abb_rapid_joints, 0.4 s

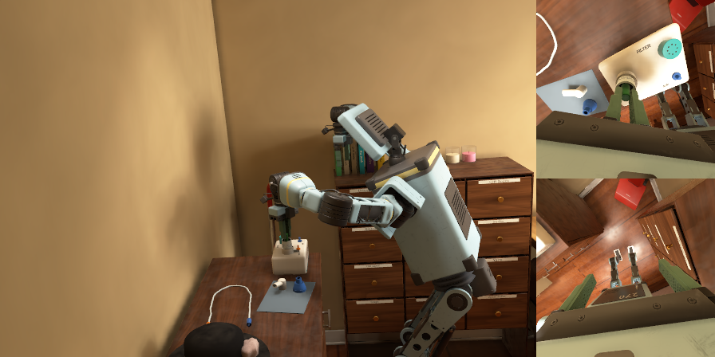R joints 153 27 -82 100 -49 107 -98, 353 -94 321, 0 0 -100, 0 -100 0, 110. L joints -24 115 61 106 109 -95 16, 445 379 149, 0 0 -100, -36 -93 0, 14. Torso joints 435. Base. Camera -314 1994 837, 43 -87 -25, -90 -42 -10
T_ROB_R: MoveAbsJ [152.9,27.0,-81.6,100.1,-49.0,107.0,-97.8], vmax, fine, tool0;
T_ROB_R: g_MoveTo 110.0;
T_ROB_L: MoveAbsJ [-24.5,114.9,61.3,106.3,108.7,-95.3,16.4], vmax, fine, tool0;
T_ROB_L: g_MoveTo 13.9;
Set_torso [435.3];
Set_base [0.0,0.0,0.0];

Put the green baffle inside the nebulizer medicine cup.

T_ROB_L: MoveAbsJ [-25.1,114.6,60.7,106.9,108.0,-94.2,16.5], vmax, fine, tool0;
T_ROB_L: g_MoveTo 11.0;
Set_base [0.1,-0.1,0.0];
